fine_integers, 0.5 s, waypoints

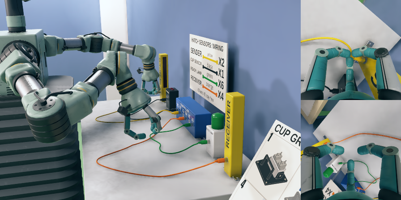R 434 -411 142, 39 -20 -90, -40 84 -36, 34, tips 0 -25 133, 21 12 132, -21 12 133. L 614 423 45, 13 16 -98, 49 85 20, 5, tips 0 11 133, 7 -5 132, -8 -8 133. Base. Camera 242 -1378 530, 19 94 -27, 98 -20 -3
43427,-41141,14229,-6758,26902,-4155,3374,0,-2518,13255,2144,1232,13237,-2146,1222,13251,61421,42337,4530,7905,29391,2919,460,0,1058,13264,744,-485,13226,-819,-799,13282,0,0,0

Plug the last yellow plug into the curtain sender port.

43490,-41136,14199,-6759,26905,-4136,3356,0,-2511,13255,2149,1243,13229,-2153,1235,13244,62690,42153,4628,7871,29227,2967,236,0,922,13128,725,-474,13202,-799,-473,13179,-19,3,6
